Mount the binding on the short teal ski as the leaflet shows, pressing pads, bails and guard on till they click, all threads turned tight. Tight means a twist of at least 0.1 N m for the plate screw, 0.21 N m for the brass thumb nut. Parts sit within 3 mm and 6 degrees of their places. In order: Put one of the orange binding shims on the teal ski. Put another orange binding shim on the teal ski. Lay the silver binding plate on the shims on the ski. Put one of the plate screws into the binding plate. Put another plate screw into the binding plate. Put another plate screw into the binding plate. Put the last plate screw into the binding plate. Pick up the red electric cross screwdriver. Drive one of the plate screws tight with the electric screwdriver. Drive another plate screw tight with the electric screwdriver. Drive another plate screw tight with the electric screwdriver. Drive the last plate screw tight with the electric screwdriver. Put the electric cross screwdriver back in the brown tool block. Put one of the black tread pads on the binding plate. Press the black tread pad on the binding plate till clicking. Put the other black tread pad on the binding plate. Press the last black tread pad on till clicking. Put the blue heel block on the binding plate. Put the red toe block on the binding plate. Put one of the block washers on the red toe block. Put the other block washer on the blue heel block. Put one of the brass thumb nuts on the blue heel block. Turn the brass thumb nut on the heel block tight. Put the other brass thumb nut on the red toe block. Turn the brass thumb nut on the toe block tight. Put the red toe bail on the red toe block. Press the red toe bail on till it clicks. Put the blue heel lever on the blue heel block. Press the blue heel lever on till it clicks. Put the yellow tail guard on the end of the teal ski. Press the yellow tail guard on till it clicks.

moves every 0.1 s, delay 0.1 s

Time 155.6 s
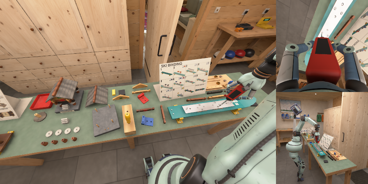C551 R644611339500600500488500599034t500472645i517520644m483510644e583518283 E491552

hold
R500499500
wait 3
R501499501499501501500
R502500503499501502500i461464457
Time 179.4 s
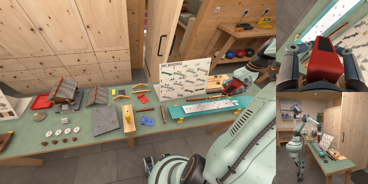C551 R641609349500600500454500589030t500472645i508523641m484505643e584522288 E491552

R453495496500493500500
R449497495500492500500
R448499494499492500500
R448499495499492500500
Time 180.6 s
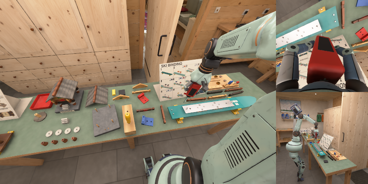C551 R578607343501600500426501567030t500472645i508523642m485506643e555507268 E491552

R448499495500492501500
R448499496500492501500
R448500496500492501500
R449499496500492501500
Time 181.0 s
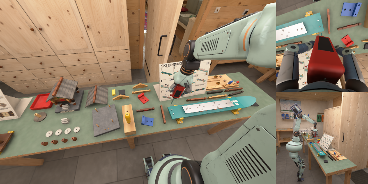C551 R555608341501600500418501557030t500472645i508523642m485506643e551505264 E491552

R447499496499491501500
R447499496499491501500
R448500496500492501500t499541471i472458462m541487461
R448499496500492501500
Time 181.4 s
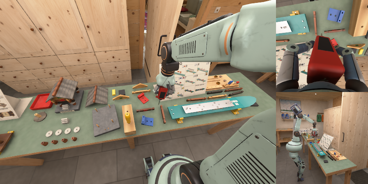C551 R532608339501600500411501546030t500472645i508523642m485506643e549506264 E491552

R448499496500491501500
R448500496500491501500
R448500496499492501500
R448500496499492501500
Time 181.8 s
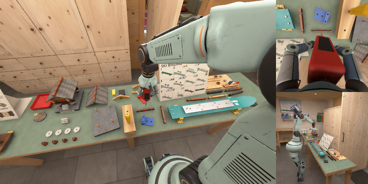C551 R510608337501600500406501535030t500473645i509523642m485506643e544507267 E491552

R450500497500492501500
R454499497500493501500
R464499497500494501500
R476500498500496501500t499541472i472457461m541487461
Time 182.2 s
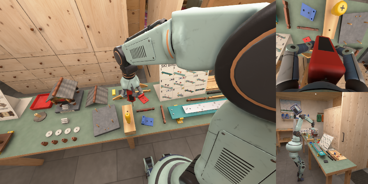C551 R488608335501600500403501524030t500473645i509523642m485506643e537509273 E491552

R486499499
R492499500499499500500
R496499500
hold
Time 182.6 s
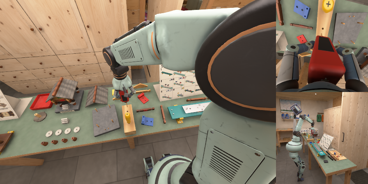C551 R481608334501600500402501520030t500473645i509523642m485507643e533511275 E491552

hold
hold
Rt499541472i473456461m542488462
hold
hold
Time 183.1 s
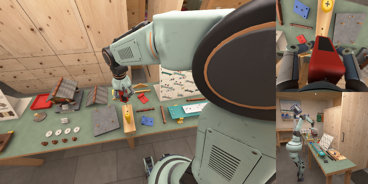C551 R480608334501600499402501520030t500473645i509523642m485507643e533511275 E491552

R501501499499500500500
R501504497498500501500t499541472i472455460m541487462
R502509495496500501500
R503512494495500500500
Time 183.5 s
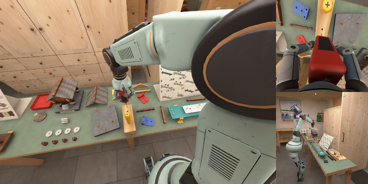C551 R480609334500600498402501520030t500473645i510523642m486507643e533511275 E491552

R502509496
R501505498
hold
hold
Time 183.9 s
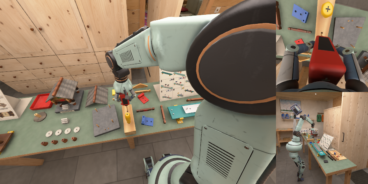C551 R481613332500600493402502520030t500473645i510523642m486507643e532512277 E491552

hold
R500500500
R499501500
R499503500499500500500
R500503500
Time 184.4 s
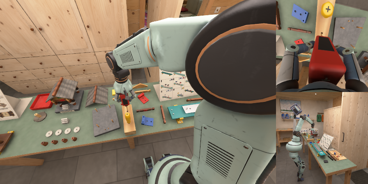C551 R481614332500600494402502520030t500473645i510523642m486507643e532512277 E491552

R500503500t499541472i472455459m541488463
R500503499t499541472
R500502499t499541472
Rt499541472i472454459
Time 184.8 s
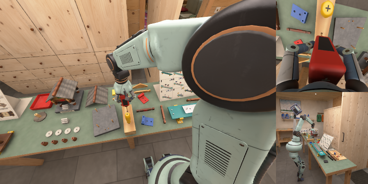C551 R481616332500600493402502520030t500473645i510523642m486508643e531513278 E491552

Rt499541472
Rt499541472
Rt499541472
R500501500t499541472
R500504500t499541472
R500510500t499541472i472454458
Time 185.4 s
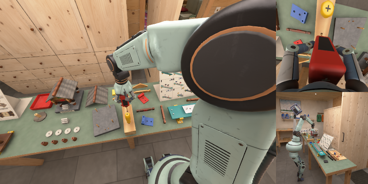C551 R481616332500600493402502520030t500473645i510523642m486508643e531513278 E491552

R500517500t499541472
R500521500t499541472
R500521500t499541472
R500518500t499541472
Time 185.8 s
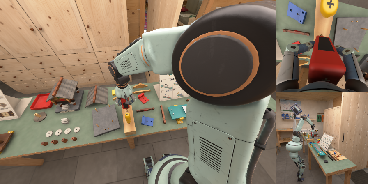C551 R481624332500600493402502520030t500473645i510523642m486508643e529514281 E491552

R500512499t499541472m541489463
R500507500t499541472
R500503500t499541472
Rt499541472
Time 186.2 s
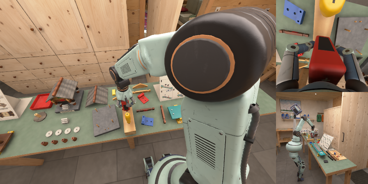C551 R481630332500600493402502520030t500473645i510523642m486508643e527516283 E491552

Rt499541472
Rt499541472
Rt499541472i472453458
Rt499541472
R500500500t499523489i474468475m525492484
Rt500501500i499500500m501500500
Rt500498500i501501500m499501500
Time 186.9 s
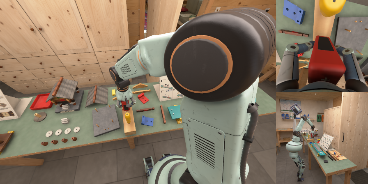C551 R481630332500600493402502520030t500472645i510523642m485507644e527516283 E491552

Rt500497500i504502501m498503500
Rt500490500i513504502m487510501
Rt500483501i521504503m479514502
Rt500488501i521500503m483511502
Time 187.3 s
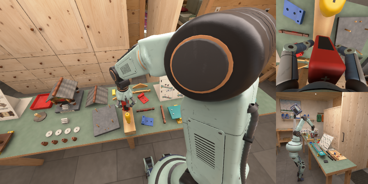C551 R481630332500600493402502520046t500464646i517526644m478513645e527516283 E491552

Rt500497501i514497502
Ri507494500
Ri503496500
hold
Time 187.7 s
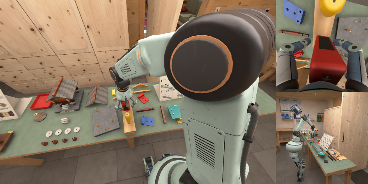C551 R481630332500600493402502520068t500458647i535523646m464521646e527516283 E491552

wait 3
R500498500i501499500
R501494500
R500484500
R500474500
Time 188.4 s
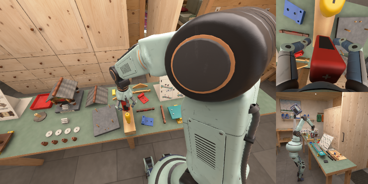C551 R481629332500600493402502520068t500458647i536521646m464521646e527516283 E491552

R500464500
R500458500
R500456500
R500460501500500500500t500494500i505503501m494503501
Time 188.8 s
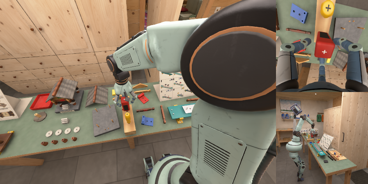C551 R481614332500600493402501520068t500458647i536521646m464521646e532512277 E491552

R498470507500502500500
R495482515500505500500i504503500
R491495527501510499500m498501500
R487507538502515499500
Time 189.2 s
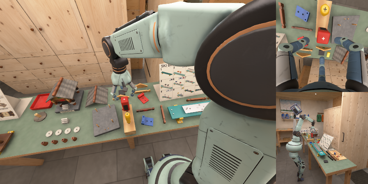C551 R480601335500600493403501523078t500453647i541523647m459524647e533511276 E491552

R486521542502516499500
R487532541502515500500
R487538539502514500500
R488542538502514500500
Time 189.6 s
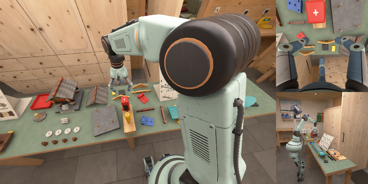C551 R475608352500600495410502544080t500452647i541524647m459524647e525520288 E491552

R488544537502514500500
R488544537503514500500
R488543537503514500500
R488543536503514500500
